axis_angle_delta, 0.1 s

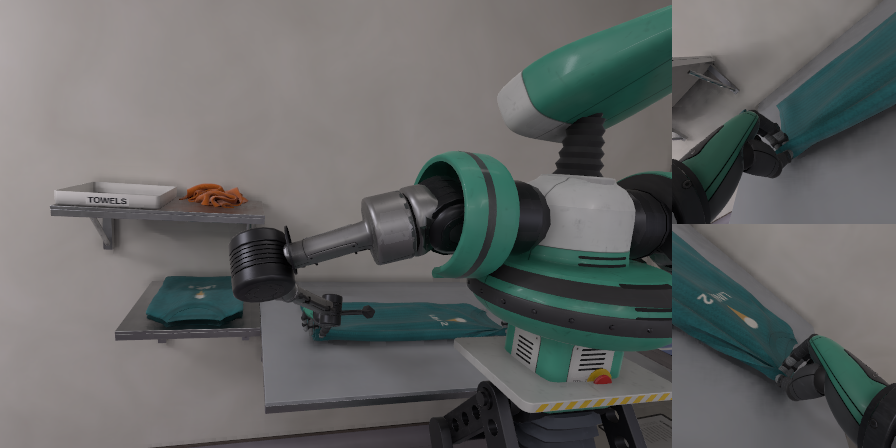R 443 -305 852, 32 1 -95, 95 0 32, 1, tips 15 43 123, 16 59 126, 4 58 125, -12 52 121, -28 54 109. L 454 301 853, 35 -1 -94, -94 1 -35, 0, tips 17 -43 122, 21 -59 125, 5 -57 125, -12 -52 122, -28 -54 109. Base. Camera -484 514 1354, 95 -23 -19, -22 -97 9

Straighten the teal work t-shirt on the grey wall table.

right position: -0.3 0.0 -0.1; rotation: -0.55 0.71 -0.44 0.1; gripper: 0.0; thumb: 0.4 2.7 -1.4; index: 0.4 -2.0 -0.8; middle: 0.1 -0.9 -0.4; ring: 0.0 0.0 0.0; little: 0.0 0.0 0.0
left position: -0.4 0.0 -0.1; rotation: 0.07 1.00 0.06 0.1; thumb: 0.2 -2.5 -1.3; index: -0.1 1.9 -0.8; middle: 0.0 0.8 -0.4; ring: 0.0 -0.1 0.0; little: 0.0 0.0 0.0
base: 0.0 0.0 0.0
